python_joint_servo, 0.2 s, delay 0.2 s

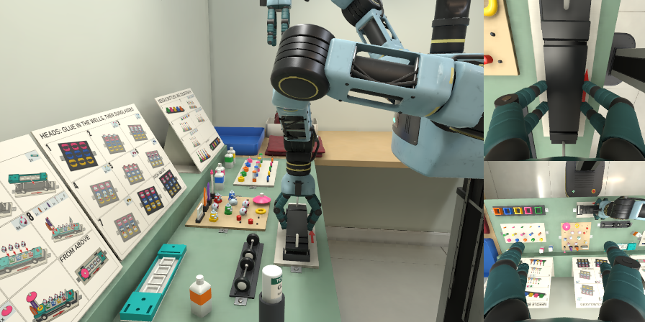R joints -21 144 52 80 139 -110 -56, 412 -237 498, 0 0 -100, 0 100 0, 112, tips 19 -66 131, 19 66 131, -19 66 131, -19 -66 131. L joints 106 5 -124 107 -83 54 -83, 344 -20 46, 0 -1 -100, -100 -2 0, 47, tips 19 32 131, 19 -31 131, -19 -31 131, -19 32 131. Torso joints 673. Base. Camera 345 814 450, 16 -95 -28, -99 -16 -1
right.servo_j([-0.358, 2.517, 0.909, 1.401, 2.432, -1.919, -0.969])
right.gripper.move(0.112)
right.move_thumb(0.019, -0.066, 0.131)
right.move_index(0.019, 0.066, 0.131)
right.move_middle(-0.019, 0.066, 0.131)
right.move_ring(-0.019, -0.066, 0.131)
left.servo_j([1.848, 0.080, -2.169, 1.875, -1.444, 0.935, -1.456])
left.gripper.move(0.047)
left.move_thumb(0.019, 0.032, 0.131)
left.move_index(0.019, -0.031, 0.131)
left.move_middle(-0.019, -0.031, 0.131)
left.move_ring(-0.019, 0.032, 0.131)
torso.move(0.673)
base.move(0.000, 0.000, 0.000)

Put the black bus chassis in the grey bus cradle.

left.servo_j([1.836, 0.091, -2.181, 1.878, -1.468, 0.907, -1.453])
left.gripper.move(0.032)
left.move_thumb(0.019, 0.024, 0.129)
left.move_index(0.019, -0.017, 0.128)
left.move_middle(-0.019, -0.017, 0.128)
left.move_ring(-0.019, 0.017, 0.128)
